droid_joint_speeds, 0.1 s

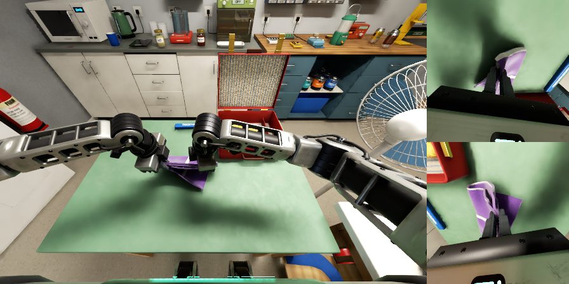R joints 58 12 -77 102 -128 92 161, 389 38 96, 16 12 -98, -96 -19 -18, 7. L joints 61 54 -80 121 -117 77 153, 390 169 97, 17 -12 -98, 98 -6 18, 9. Torso joints 456. Base. Head 0 49. Camera 118 0 526, 66 0 -75, 0 -100 0

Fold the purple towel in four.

[0.10, 0.02, 0.08, -0.01, 0.04, 0.01, -0.08, 0.95, 0.33, -0.03, -0.15, -0.09, 0.22, 0.00, -0.02, 0.94, 0.005, 0.000, 0.000, 0.00, 0.00, 0.00]
